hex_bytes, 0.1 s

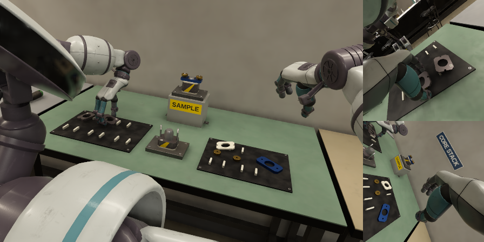R 353 269 738, 32 82 47, -41 -32 85, 68, tips 21 14 153, 34 102 155, 9 102 155. L -262 526 1049, -1 100 -1, 37 2 93, 66, tips 22 -14 153, 30 -101 155, 6 -100 155. Base. Camera 1412, 4 44 90, 100 -9 0

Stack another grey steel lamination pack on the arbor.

8008008008008008006C8800800800800800800800800800800800800800800800934800800800800800800800810801800800800
